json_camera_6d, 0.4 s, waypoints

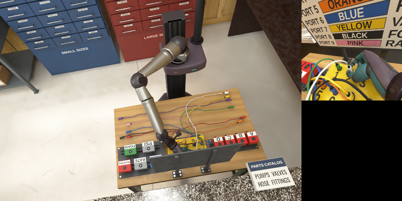R 257 341 1319, 80 22 56, 13 84 -52, 5, tips 18 33 124, 16 62 125, 7 45 63, -10 43 56, -21 41 51. Base. Camera 1408, -12 -50 -86
{"arm": {"position": [0.257, 0.341, 1.319], "rotation": [0.584, -0.489, -0.648, 0.129, 0.844, -0.521], "gripper": 0.005, "thumb": [0.018, 0.033, 0.124], "index": [0.016, 0.062, 0.125], "middle": [0.007, 0.045, 0.063], "ring": [-0.010, 0.043, 0.056], "little": [-0.021, 0.041, 0.051]}, "base": [0.000, 0.000, 0.000]}

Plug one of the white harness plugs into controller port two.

{"arm": {"position": [0.257, 0.340, 1.317], "rotation": [0.588, -0.488, -0.646, 0.130, 0.845, -0.520], "gripper": 0.015, "thumb": [0.016, 0.026, 0.125], "index": [0.015, 0.068, 0.125], "middle": [0.006, 0.044, 0.070], "ring": [-0.010, 0.040, 0.061], "little": [-0.021, 0.040, 0.057]}, "base": [0.000, 0.000, 0.000]}
